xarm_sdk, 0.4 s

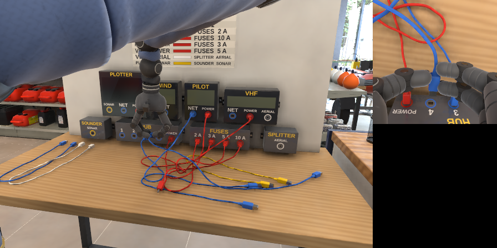R 796 -149 83, 10 8 -99, -11 99 7, 7, tips 0 -16 158, 15 11 159, -15 15 160. Base. Camera -102 -538 413, 93 26 -28, 27 -96 0
arm.set_servo_cartesian([795.8, -149.2, 83.0, 176.0, 6.1, -174.1])
arm.set_gripper_position(37)
arm.move_thumb(0.0, -16.3, 158.5)
arm.move_index(15.2, 10.7, 158.6)
arm.move_middle(-15.2, 15.0, 159.9)
base.move(0.0, 0.0, 0.0)

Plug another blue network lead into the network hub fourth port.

arm.set_servo_cartesian([842.6, -141.7, 43.5, 175.8, 6.8, -174.2])
arm.set_gripper_position(0)
arm.move_thumb(0.0, 5.5, 143.0)
arm.move_index(15.2, -5.1, 148.7)
arm.move_middle(-15.2, -5.8, 148.5)
base.move(0.1, 0.0, 0.0)
